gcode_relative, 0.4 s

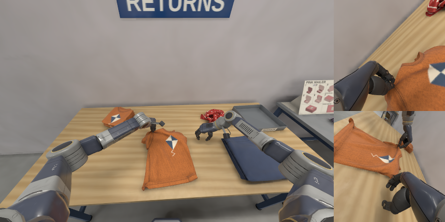R 569 -242 883, 0 0 -100, 29 96 0, 36, tips 15 21 125, 24 73 125, 6 72 126, -10 40 66, -22 39 60. L 632 96 894, 0 0 -100, -99 15 0, 0, tips 16 -41 125, 25 -50 126, 6 -48 125, -10 -43 56, -22 -42 51. Base. Head 0 40. Camera 120 -1 1506, 76 0 -65, 0 -100 0

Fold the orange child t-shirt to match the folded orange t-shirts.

T1 G91 G1 X5.5 Y15.1 Z8.0 A0.0 B0.0 C-6.3 S36.7
T2 G91 G1 X4.9 Y46.5 Z5.9
